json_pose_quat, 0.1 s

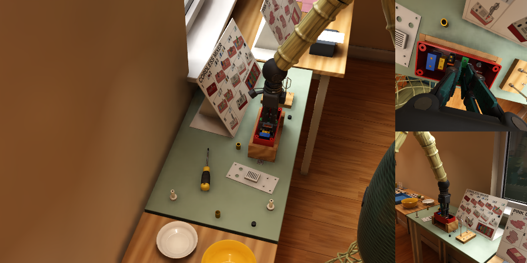R 590 -309 124, 0 -1 -100, 14 -99 1, 11. Base. Camera 286 888 1393, 31 -60 -74, -91 -42 -4
{"arm": {"position": [0.590, -0.309, 0.124], "rotation": [0.004, 0.998, 0.069, 0.001], "gripper": 0.011}, "base": [0.000, 0.000, 0.000]}

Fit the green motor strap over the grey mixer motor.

{"arm": {"position": [0.590, -0.308, 0.120], "rotation": [0.004, 0.998, 0.065, 0.001], "gripper": 0.008}}
